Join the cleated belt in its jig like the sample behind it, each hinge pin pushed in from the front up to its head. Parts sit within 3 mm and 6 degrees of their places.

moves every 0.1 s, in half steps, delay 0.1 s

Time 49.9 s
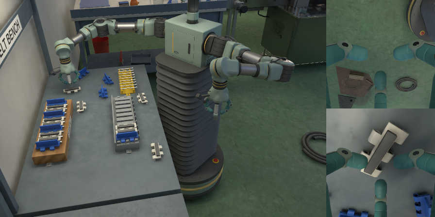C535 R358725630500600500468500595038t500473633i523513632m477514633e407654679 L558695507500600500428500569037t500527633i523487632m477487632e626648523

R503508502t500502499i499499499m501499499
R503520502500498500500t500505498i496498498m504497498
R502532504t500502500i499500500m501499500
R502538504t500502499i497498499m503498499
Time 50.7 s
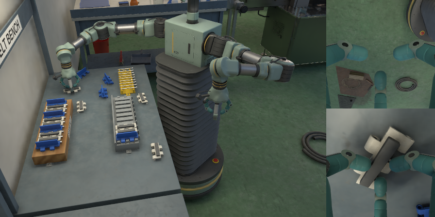C535 R358734630500600500467500595029t500477631i519511631m482511631e407658679 L558695507500600500428500569037t500527633i523487632m477487632e626648523

hold
Rt500499501
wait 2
Rt500506500i496498500m504498500
hold
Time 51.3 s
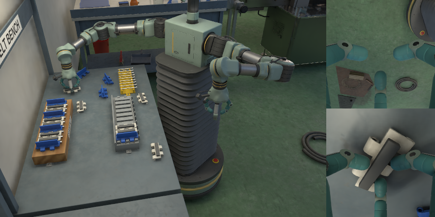C535 R358734630500600500467500594030t500477633i520511632m480512632e407659679 L558695507500600500428500569037t500527633i523487632m477487632e626648523

Rt500505500i496498500
Rt500499500i497498500m504498500
Rt500500499i498498499m501499499
Rt500502498i498498498m502498498
R503492502
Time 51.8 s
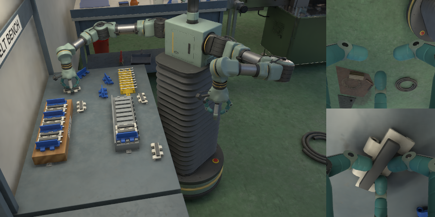C535 R358734630500600500467500594022t500479632i516509632m484510632e407659679 L558695507500600500428500569037t500527633i523487632m477487632e626648523

R503482502t500504499i498498499m502498499
R506470499t500503499m501498500
R514460495
R533456482
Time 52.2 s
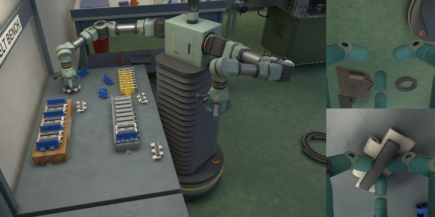C535 R358732630500600499467500595021t500481632i515509632m485510632e407658680 L558695507500600500428500569037t500527633i523487632m477486632e625648523

R562454466500502500500
R591456450500504500500
R613460436500506500500
R628462430500508500500
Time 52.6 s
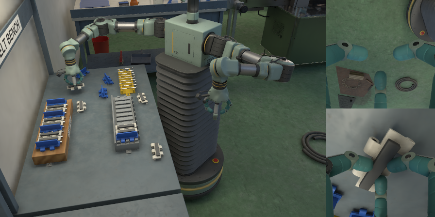C535 R371724623499600499469500595021t500481632i515509632m484510632e407652683 L558695507500600500428500569037t500527633i523487632m477487632e626648523

R634466424501508498500
R637466424500508497500
R635466423498508499500
R637466424
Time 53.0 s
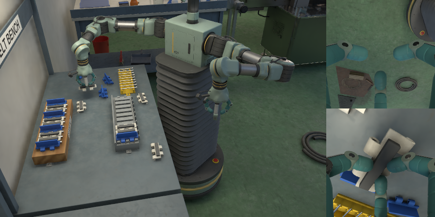C535 R390719612500600500473500596021t500481632i515509632m484509632e407650681 L558695507500600500428500569037t500527633i523487632m477487632e625648523

R637466424500506500500i499497499m501497499
R637466424501508498500
R635466423501508498500
R634468424500508497500
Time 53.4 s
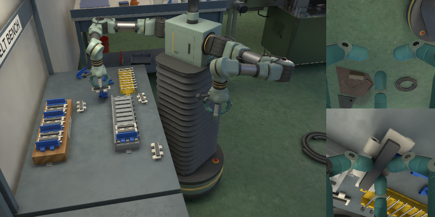C535 R416713597499600500477500597021t500480632i515509632m484509632e408648667 L558695507500600500428500569037t500527633i523487632m477487632e625648523

R630472426498506499500
R620486434498506499500
R604508442500506500500
R577528459
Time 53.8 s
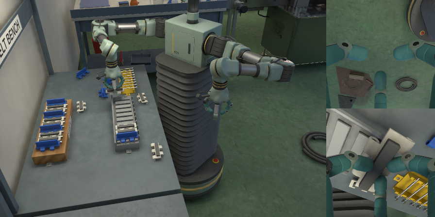C535 R437711585499600500481500598021t500480632i515509632m484509632e411647651 L558695507500600500428500569037t500527633i523487632m477487632e625648523

R546540477
R520536492
R504522501498500499500
hold
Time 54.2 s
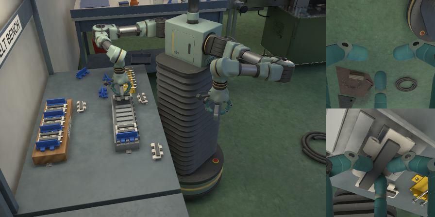C535 R443717582500600500482500598021t500480632i515509632m484509632e412651645 L558695507500600500428500569037t500527633i523487632m477487632e625648523

hold
hold
R500504500
R498510499
R498518499502500501500
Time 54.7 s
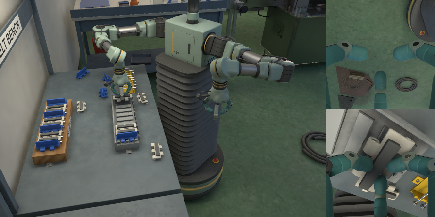C535 R443718582500600500482500598021t500480632i515509632m484509632e412652645 L558695507500600500428500569037t500527633i523487632m477487632e626648523

R499520502
R500520503
R500520503
R500518503
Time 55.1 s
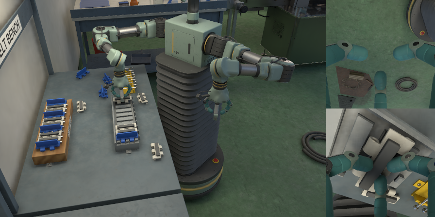C535 R442721581499600501482499598021t500480632i515509632m484509632e412654644 L558695507500600500428500569037t500527633i523487632m477487632e625648523

R500516503
hold
hold
hold
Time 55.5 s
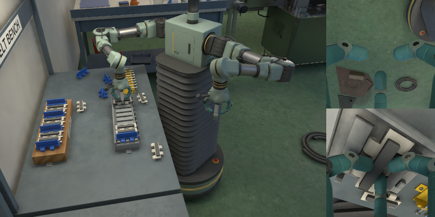C535 R442724581499600500482499598021t500480632i515509632m485509632e412656644 L558695507500600500428500569037t500527633i523487632m477487632e625648523

R500498503i498498499m502499499
hold
hold
Rt500501499i499499499m501499499 L483504500500494500500
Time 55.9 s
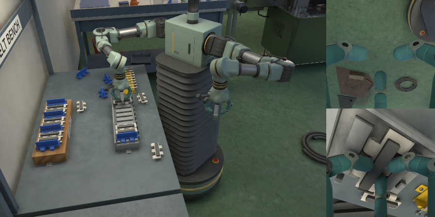C535 R442724581499600500482499598021t500480632i515509632m485509632e412656644 L558695507500600500428500569037t500527633i523487632m477487632e625648523

Rt500499500i501500500m499500500 L462514495500486500500
Rt500498500i502501500m498500500 L431528487500472500500
R500496503t500497500i503501500m497501500 L403540481500462500500
R500488503t500496500i504502500m496502500 L377552475500452500500
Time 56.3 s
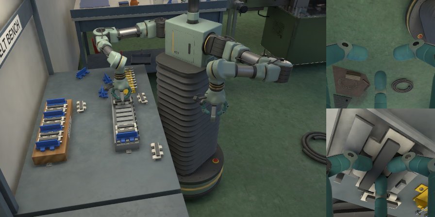C535 R442724581499600500482499598023t500479633i516510632m484510632e412656644 L551698505500600500421500562037t500527633i523487632m477486632e617647518

R499476504t500495500i506503500m494503500 L361560473499446502500
R495466514t500497500 L352566472497442500500
R486460529m497502501 L351568471497440500500
R472454559 L348566471497440500500
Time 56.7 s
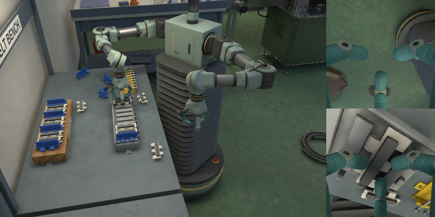C535 R442721582499600501482499598034t500474633i521512632m479512632e412653646 L528709500501600501406501535037t500527633i523487632m477486632e594650510

R457450590 L351564471499442502500
R444448618 L363560474498446503500
R435446633 L380552477498452503500
R433444639 L410538484497464500500
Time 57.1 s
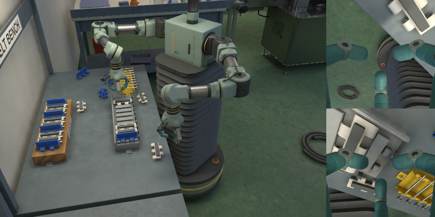C535 R436714594499600500482500598036t500474633i522513632m478513633e409649659 L506719495501600501400501506037t500527633i523487632m477487632e575656509

R434442642 L437526489497474500500
R434444642 L466512493
R435444641501500498500
R435444641 L498498499499498502500
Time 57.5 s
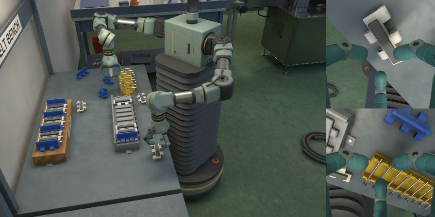C535 R424705617499600500482500598036t500474633i522513632m478513633e408644686 L493725493501600500401501488037t500527633i523487632m477487632e561660510

R434444638
R439448629500500500500
R445454613
R458464588
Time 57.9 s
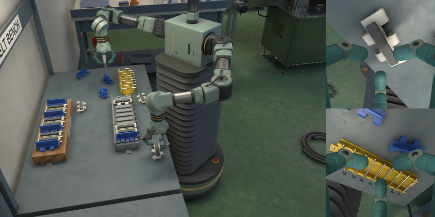C535 R412696640500600499482501598036t500474633i522513632m478513633e415643711 L493725493500600500401500487037t500527633i523487632m477486632e561660510

R471474563
R486484537
R495490516
hold
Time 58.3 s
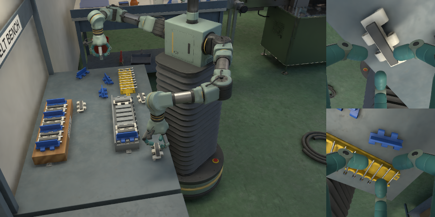C535 R406691653500600499482501598036t500474633i522513632m478513633e420645721 L492725493500600499401500487037t500527633i523487632m477487632e561660510

hold
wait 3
R504496498 L504496501
hold
L504496501
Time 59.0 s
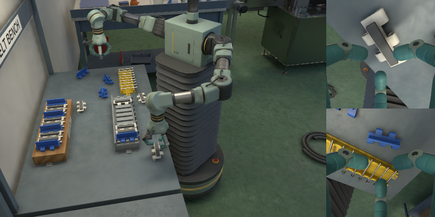C535 R406691653500600500482500598036t500474633i522513632m478513633e420645721 L493725492500600499401500487037t500527633i523487632m477486632e561660510

hold
hold
L503508502t500498499i498501499m502501499
L503522502t500494497i492505496m508505496
L503534502t500498499i497502499m503502499
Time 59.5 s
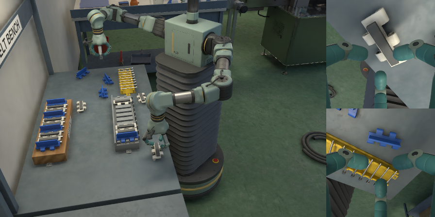C535 R406691653500600500482500598036t500474633i522513632m478513633e420645721 L493726493500600499401500487036t500526632i522487632m478487632e561660510

L502540504t500493498i492505496m508505496
L502538504502502501500t500500501i499500501m501500501
L502532504t500496499i494503498m506503498
L503520502t500503502i505497503m495497503
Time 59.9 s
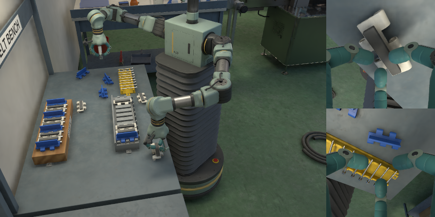C535 R406691653500600500482500598036t500474633i522513632m478513633e420645721 L493733493500600500401500488022t500521631i516491630m484491630e561665511

Lt500503502
Lt500504502
hold
hold
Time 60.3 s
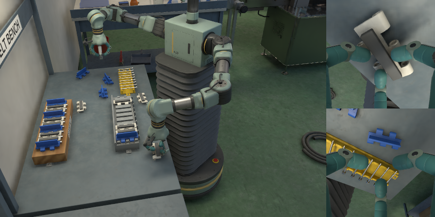C535 R406691653500600500482500598036t500474633i522513632m478513633e420645721 L493734493500600500401500488031t500524633i520488632m480488632e561666511

Lt500494500i497502501m503502501
hold
Lt500494500i496502500m504502500
Lt500499500i495503500m505503500
Lt500500499i497502498m503502498
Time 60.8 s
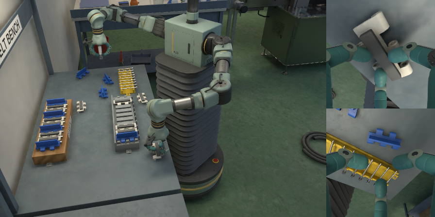C535 R406691653500600500482500598036t500474633i522513632m478513633e420645721 L493734493500600500401500488024t500519633i518489633m482489633e561666511

Lt500499498
Lt500496498i497502498m503502498
L502488501i497502498m503502498
L502476501
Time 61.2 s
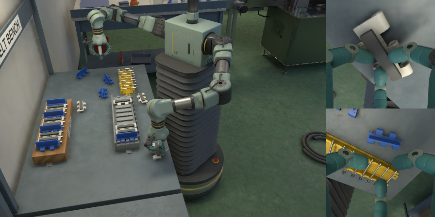C535 R406691653500600500482500598036t500474633i522513632m478513633e420645721 L493734493500600500401500488021t500520632i515490632m485490632e561666511

L502460501
L502444501
L498424506500504500500
L492406514500512500500
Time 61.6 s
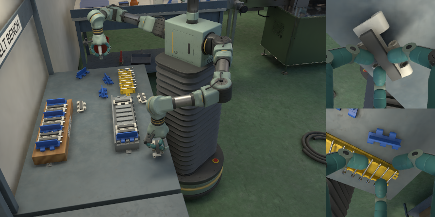C535 R406691653500600500482500598036t500474633i522513632m478513633e420645721 L493728493500600500401500488020t500519632i514490632m486490632e561661510

L475400534500528500500
L456406554500548500500
L435430579500568500500
L419456594500584500500
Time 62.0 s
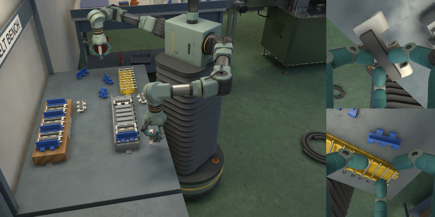C535 R406691653500600500482500598036t500474633i522513632m478513633e420645721 L489714497500600500400500502019t500519632i514490632m486490632e559653510

L411478606500592500500
L408488609500596500500
L408492609500596500500
R504496501 L410492607500596500500
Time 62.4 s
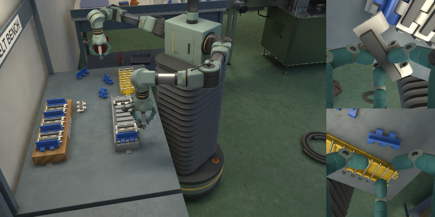C535 R406691653500600500482500598036t500474633i522513632m478513633e420645721 L474709514500600500413500550019t500519632i514490632m486490632e545648514

L411496606502594501500
L414504605502592501500
L423520592502582501500
L439536574499566502500e426526550
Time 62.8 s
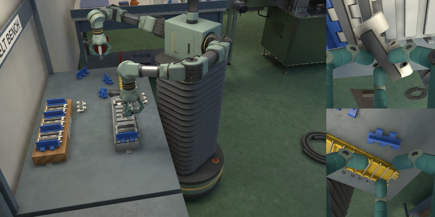C535 R406691653500600500482500598036t500474633i522513632m478513633e420645721 L456709534500600500458500591019t500519632i514490632m486490632e525645525

L463546547499542502500e451536534
L482544524499522502500e474536518
L497528508
hold
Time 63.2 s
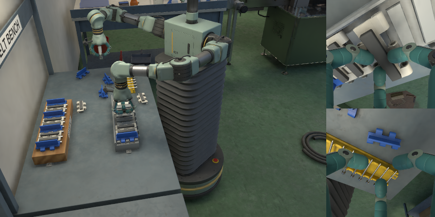C535 R406691653500600500482500598036t500474633i522513632m478513633e420645721 L450715542500600500481500598019t500519632i514490632m486490632e519649529

L504502501502500501500
hold
hold
hold
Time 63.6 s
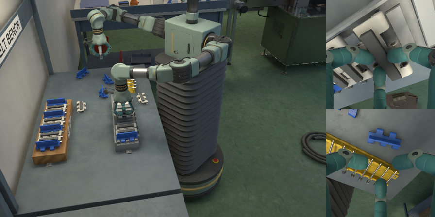C535 R406691653500600500482500598036t500474633i522513632m478513633e420645721 L449717542500600500482500598019t500519632i514490632m486490632e519651529

L504504498
L504510498
L504516498
L504518501
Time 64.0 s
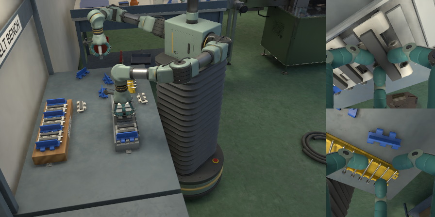C535 R406691653500600500482500598036t500474633i522513632m478513633e420645721 L449719541500600500482500598019t500519632i514490632m486490632e519652529

L504520501
L504520501
L503520500
L503516500
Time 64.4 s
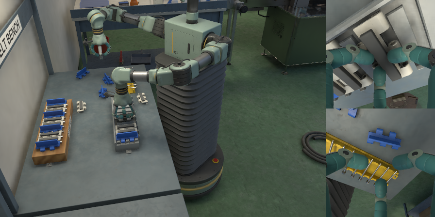C535 R406691653500600500482500598036t500474633i522513632m478513633e420645721 L450722541500600500482500598019t500519632i514490632m486490632e519654529

hold
hold
hold
hold
Lt500499499i499501499m501501499
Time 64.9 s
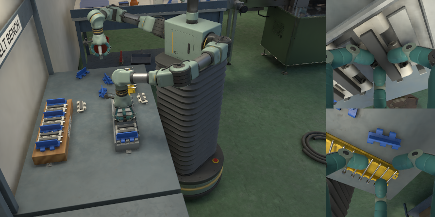C535 R406691653500600500482500598036t500474633i522513632m478513633e420645721 L450724541500600500482500598019t500519632i514490631m486490632e519655529

Lt500500499i500501500m501500500
Lt500502500i501499500m499499500
Lt500503500i503498500m497499500
Lt500504500i504498500m496498500
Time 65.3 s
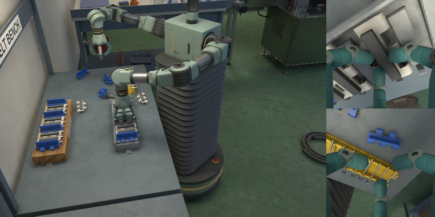C535 R406691653500600500482500598036t500474633i522513632m478513633e420645721 L450724541500600500482500598021t500521632i515490632m486489632e519655529

Lt500506500i507497500m493497500
Li506498501m494497501
Li505498501m495498501
hold
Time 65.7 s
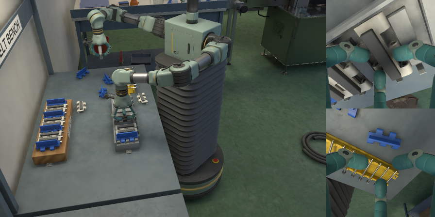C535 R406691653500600500482500598036t500474633i522513632m478513633e420645721 L450724541500600500482500598035t500527632i522487632m479486632e519655529

hold
Li501500500m499500500
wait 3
L504492501
L504484501
L503470502500502500500
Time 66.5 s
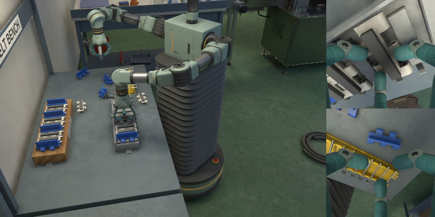C535 R406691653500600500482500598036t500474633i522513632m478513633e420645721 L450723541500600500482500598038t500527633i523486632m477486632e519655529

L504458508500504500500
L510454524500516500500
L517458552500536500500
L526470583500558500500
